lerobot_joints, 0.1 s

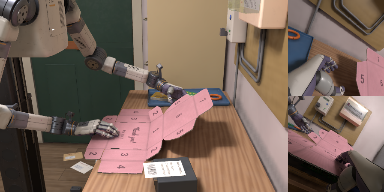R joints -26 8 -49 84 -115 -52 125, 291 2 750, 67 12 -73, 74 -7 67, 77, tips 15 5 125, 20 96 126, 4 99 125, -13 102 122, -28 92 108. L joints 13 28 -15 62 114 -42 -16, 588 233 831, 14 -93 -35, -98 -17 7, 54, tips 15 -12 124, 21 -81 125, 4 -81 125, -13 -82 122, -28 -84 109. Torso joints 796. Base. Camera 564 -1086 1331, -10 94 -34, 99 10 -2
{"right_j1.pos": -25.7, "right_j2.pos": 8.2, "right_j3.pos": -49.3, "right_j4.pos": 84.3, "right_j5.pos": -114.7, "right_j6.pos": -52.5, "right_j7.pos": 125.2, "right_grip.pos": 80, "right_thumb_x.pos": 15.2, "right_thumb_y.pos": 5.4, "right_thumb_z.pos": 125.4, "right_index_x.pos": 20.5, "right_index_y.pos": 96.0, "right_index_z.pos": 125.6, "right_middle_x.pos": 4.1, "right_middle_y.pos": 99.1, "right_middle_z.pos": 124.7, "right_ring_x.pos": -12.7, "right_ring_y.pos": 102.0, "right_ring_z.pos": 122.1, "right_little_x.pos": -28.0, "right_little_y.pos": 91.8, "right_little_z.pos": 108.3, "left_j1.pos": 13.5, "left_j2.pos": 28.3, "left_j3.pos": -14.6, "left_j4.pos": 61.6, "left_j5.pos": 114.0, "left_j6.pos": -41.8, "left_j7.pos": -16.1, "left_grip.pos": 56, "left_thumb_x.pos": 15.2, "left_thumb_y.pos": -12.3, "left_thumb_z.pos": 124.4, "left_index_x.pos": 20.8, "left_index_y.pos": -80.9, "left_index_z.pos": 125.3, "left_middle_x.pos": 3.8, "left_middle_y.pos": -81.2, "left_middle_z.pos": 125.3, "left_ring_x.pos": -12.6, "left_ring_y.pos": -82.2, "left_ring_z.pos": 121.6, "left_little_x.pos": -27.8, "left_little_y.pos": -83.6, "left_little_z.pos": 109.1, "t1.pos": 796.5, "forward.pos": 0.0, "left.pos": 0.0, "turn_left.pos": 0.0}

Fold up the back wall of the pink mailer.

{"right_j1.pos": -25.9, "right_j2.pos": 7.9, "right_j3.pos": -48.7, "right_j4.pos": 85.1, "right_j5.pos": -113.6, "right_j6.pos": -51.1, "right_j7.pos": 123.7, "right_grip.pos": 65, "right_thumb_x.pos": 15.5, "right_thumb_y.pos": 5.5, "right_thumb_z.pos": 125.5, "right_index_x.pos": 20.6, "right_index_y.pos": 91.8, "right_index_z.pos": 126.4, "right_middle_x.pos": 4.0, "right_middle_y.pos": 94.0, "right_middle_z.pos": 125.1, "right_ring_x.pos": -12.0, "right_ring_y.pos": 100.9, "right_ring_z.pos": 121.6, "right_little_x.pos": -28.0, "right_little_y.pos": 91.8, "right_little_z.pos": 108.5, "left_j1.pos": 13.8, "left_j2.pos": 29.1, "left_j3.pos": -15.7, "left_j4.pos": 61.8, "left_j5.pos": 113.7, "left_j6.pos": -42.6, "left_j7.pos": -14.1, "left_grip.pos": 56, "left_thumb_x.pos": 15.3, "left_thumb_y.pos": -12.0, "left_thumb_z.pos": 124.4, "left_index_x.pos": 20.8, "left_index_y.pos": -80.9, "left_index_z.pos": 125.2, "left_middle_x.pos": 3.8, "left_middle_y.pos": -81.0, "left_middle_z.pos": 125.2, "left_ring_x.pos": -12.6, "left_ring_y.pos": -81.5, "left_ring_z.pos": 121.5, "left_little_x.pos": -27.8, "left_little_y.pos": -84.2, "left_little_z.pos": 109.7, "t1.pos": 796.3, "forward.pos": 0.0, "left.pos": 0.2, "turn_left.pos": 0.0}
